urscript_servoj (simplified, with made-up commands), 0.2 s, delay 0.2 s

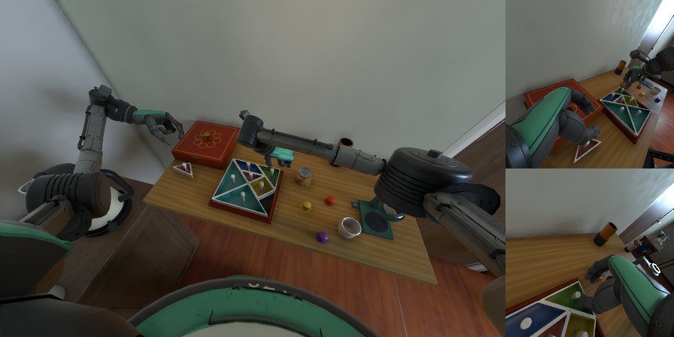R joints 71 9 -86 81 38 -110 131, 499 -19 88, 7 2 -100, 46 -89 1, 30, tips 15 24 124, 23 69 125, 6 69 125, -10 40 65, -22 40 59. L joints 46 31 8 49 76 -108 -28, 504 340 162, -42 -63 -65, -83 56 0, 28, tips 15 -25 124, 23 -68 125, 7 -68 126, -10 -41 66, -21 -39 59. Torso joints 340. Base. Head 8 48. Camera 95 11 542, 63 9 -77, 13 -99 0
right: servoj([1.2365, 0.1645, -1.5029, 1.4184, 0.6689, -1.9238, 2.2812])
right: rq_move(176)
right: set_thumb([0.015, 0.024, 0.124])
right: set_index([0.023, 0.069, 0.125])
right: set_middle([0.006, 0.069, 0.125])
right: set_ring([-0.010, 0.040, 0.065])
right: set_little([-0.022, 0.040, 0.059])
left: servoj([0.8067, 0.5485, 0.1431, 0.8529, 1.3261, -1.8776, -0.4826])
left: rq_move(181)
left: set_thumb([0.015, -0.025, 0.124])
left: set_index([0.023, -0.068, 0.125])
left: set_middle([0.007, -0.068, 0.126])
left: set_ring([-0.010, -0.041, 0.066])
left: set_little([-0.021, -0.039, 0.059])
set_torso([0.340])
set_base([0.000, 0.000, 0.0000])
set_head([0.1318, 0.8402])

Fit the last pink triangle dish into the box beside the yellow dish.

right: servoj([1.2471, 0.4924, -1.5247, 1.8237, 0.5581, -1.7854, 2.3913])
right: set_thumb([0.014, 0.024, 0.124])
right: set_ring([-0.010, 0.040, 0.066])
right: set_little([-0.021, 0.039, 0.060])
left: servoj([0.9628, 0.5416, -0.0255, 0.6720, 1.2402, -1.9461, -0.8011])
left: rq_move(180)
left: set_ring([-0.010, -0.041, 0.065])
set_base([0.000, 0.000, 0.0002])
